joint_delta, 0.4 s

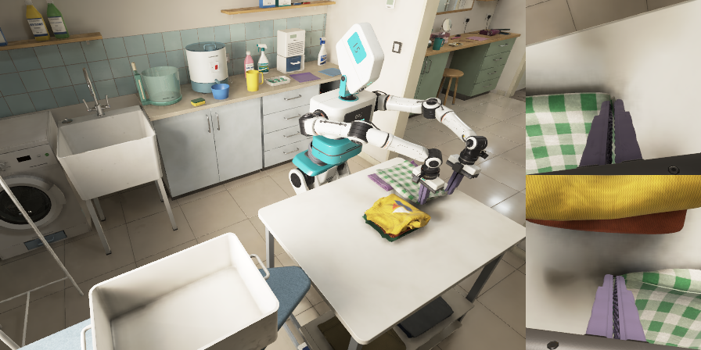R joints 107 3 -127 54 -42 67 139, 575 -8 40, -3 22 -98, -97 21 8, 3. L joints 100 14 -116 44 -59 83 -77, 609 157 40, -7 -10 -99, 98 -22 -5, 5. Torso joints 264. Base. Camera 1049 -1199 952, -68 46 -57, 57 82 -3

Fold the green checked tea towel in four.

R485492499476500508491502 L484484501463501507484497 B500500500
